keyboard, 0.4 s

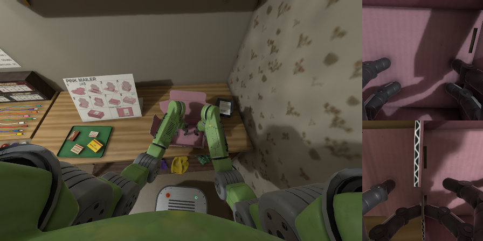R 143 744 389, 1 99 12, -100 0 9, 61, tips 19 -43 147, 18 34 147, -18 7 140, -18 -7 140. L -22 765 407, 0 100 1, -100 0 8, 78, tips 18 45 146, 18 -49 145, -18 -38 145, -18 41 145. Base. Camera 781, 0 84 54, 100 0 0

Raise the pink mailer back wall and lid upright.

R> f1 s1 L> r2 x4 thumb 0 -3 -1 index 0 2 0 middle 0 2 0 ring 0 -5 -4
